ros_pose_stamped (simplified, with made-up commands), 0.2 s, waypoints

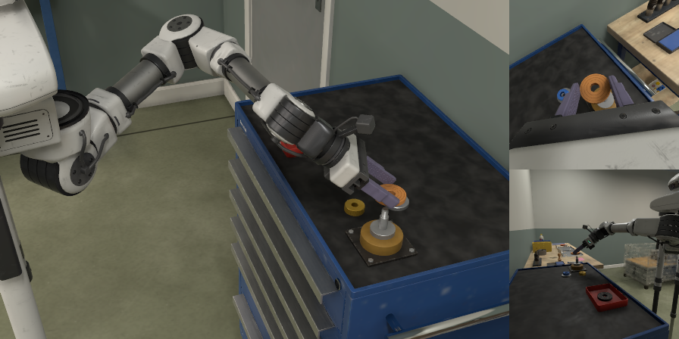R 750 -279 117, 69 -39 -61, -49 -87 0, 53. Base. Camera 137 -1027 831, 35 74 -58, 90 -43 0
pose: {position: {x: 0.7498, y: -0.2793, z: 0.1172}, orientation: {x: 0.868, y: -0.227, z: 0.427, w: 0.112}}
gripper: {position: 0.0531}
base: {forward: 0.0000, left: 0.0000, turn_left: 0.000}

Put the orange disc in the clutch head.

pose: {position: {x: 0.7399, y: -0.2866, z: 0.1073}, orientation: {x: 0.868, y: -0.235, z: 0.423, w: 0.115}}
gripper: {position: 0.0433}
